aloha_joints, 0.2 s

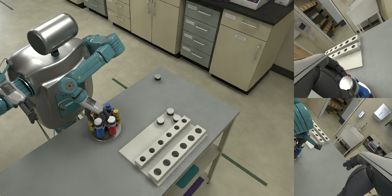R joints 144 77 -58 131 115 -115 61, 299 -314 322, 0 0 -100, 100 -1 0, 96, tips 15 -12 123, 21 106 124, 4 106 125. L joints 132 -12 -98 93 87 -98 125, 437 -93 143, 2 2 -100, -91 -41 -2, 32, tips 16 -23 124, 21 -70 125, 4 -70 125. Torso joints 208. Base. Camera 1035 -568 1016, -40 59 -70, 83 56 1
[2.297, -0.210, -1.709, 1.625, 1.522, -1.714, 2.184, 0.33, 0.016, -0.023, 0.124, 0.021, -0.070, 0.125, 0.004, -0.070, 0.125, 2.506, 1.346, -1.020, 2.292, 2.016, -2.016, 1.057, 1.00, 0.015, -0.012, 0.123, 0.021, 0.106, 0.124, 0.004, 0.106, 0.125, 0.208, 0.000, 0.000, 0.000]

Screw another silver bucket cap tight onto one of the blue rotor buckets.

[2.203, -0.070, -1.635, 1.798, 1.331, -1.613, 1.910, 0.17, 0.018, -0.049, 0.116, 0.020, -0.053, 0.120, 0.004, -0.062, 0.122, 2.503, 1.347, -1.022, 2.295, 2.013, -2.013, 1.057, 1.00, 0.015, -0.012, 0.123, 0.021, 0.106, 0.124, 0.004, 0.106, 0.125, 0.209, 0.000, 0.000, 0.000]
